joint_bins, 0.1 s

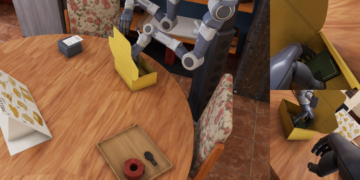R joints 43 8 9 100 54 -114 -86, 353 -301 137, 15 21 -97, 55 80 25, 26, tips 15 26 124, 21 67 125, 4 67 125, -13 68 122, -27 70 110. L joints -21 19 -41 83 -23 -84 70, 411 -71 58, 1 1 -100, -99 -14 -1, 76, tips 15 -2 125, 21 -92 126, 4 -93 126, -13 -93 121, -28 -90 108. Torso joints 659. Base. Camera 856 1138 1038, -27 -68 -68, -94 35 2

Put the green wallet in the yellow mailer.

128 128 128 128 128 128 128 70 128 128 128 128 128 128 128 128 128 128 128 128 128 128 128 128 127 128 124 127 133 131 161 128 128 128 128 128 128 128 128 128 128 128 128 128 128 128 128 128 128 128
